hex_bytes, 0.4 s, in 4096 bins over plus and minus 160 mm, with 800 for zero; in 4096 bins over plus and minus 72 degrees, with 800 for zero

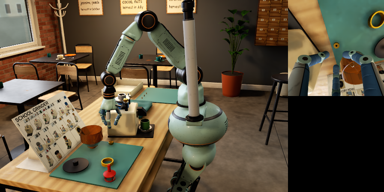R -202 608 1311, -2 100 -4, -88 -4 -47, 39, tips 0 -28 146, 24 14 146, -24 14 147. Base. Camera 738, -1 33 94, 100 3 0

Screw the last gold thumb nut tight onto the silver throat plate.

814817AFE7F280C800B8C800800800800800800800800800800800800
